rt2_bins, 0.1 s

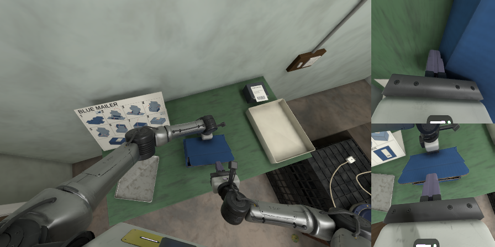R 297 -107 251, 72 27 -64, 35 -94 0, 0. L 483 -37 51, 0 0 -100, -94 -35 0, 0. Base. Head 13 69. Camera 215 13 883, 35 8 -93, 23 -97 0

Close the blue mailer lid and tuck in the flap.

0 129 128 123 128 128 128 255 128 128 128 128 128 128 255 128 128 128 128 128
